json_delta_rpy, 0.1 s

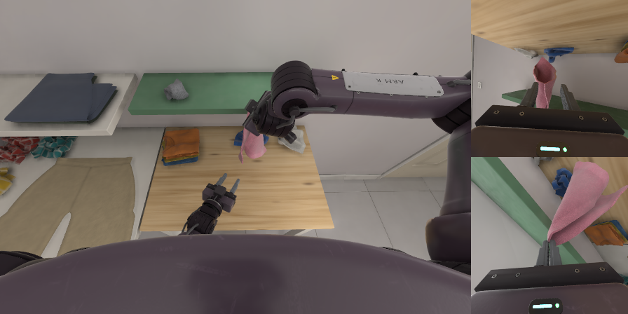R 541 -64 409, 78 9 -61, -55 56 -62, 2. L 402 17 185, 86 -41 -31, 43 90 0, 44. Base. Head 0 58. Camera 123 -1 801, 53 0 -85, 0 -100 0

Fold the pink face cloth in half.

{"right": {"grip": 0.01}, "left": {"position": {"x": 0.2, "y": 0.4, "z": -0.1}}}
